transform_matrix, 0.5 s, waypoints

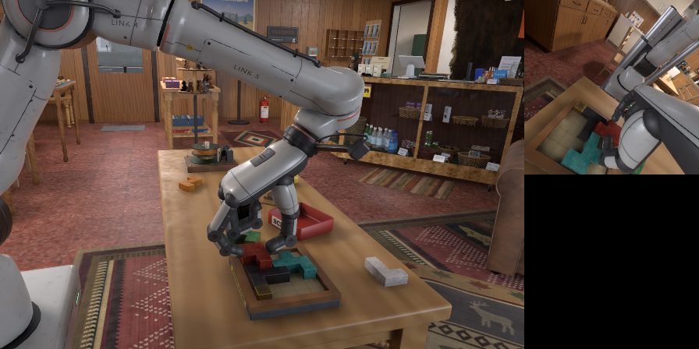R 485 -78 37, 0 2 -100, -100 3 0, 21, tips 25 37 155, 24 95 157, 9 64 89, -15 61 80, -31 59 73. Base. Camera 307 -614 361, 32 90 -31, 95 -32 3
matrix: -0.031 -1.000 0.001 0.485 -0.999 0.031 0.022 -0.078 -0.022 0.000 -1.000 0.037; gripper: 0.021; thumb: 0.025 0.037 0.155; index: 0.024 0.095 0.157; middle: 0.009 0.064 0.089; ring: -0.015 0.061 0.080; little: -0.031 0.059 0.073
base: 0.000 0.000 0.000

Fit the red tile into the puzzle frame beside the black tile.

matrix: -0.044 -0.999 -0.003 0.484 -0.998 0.044 0.036 -0.078 -0.036 0.005 -0.999 0.027; gripper: 0.007; thumb: 0.026 0.054 0.149; index: 0.027 0.079 0.150; middle: 0.009 0.063 0.089; ring: -0.015 0.062 0.079
base: 0.000 0.000 -0.001
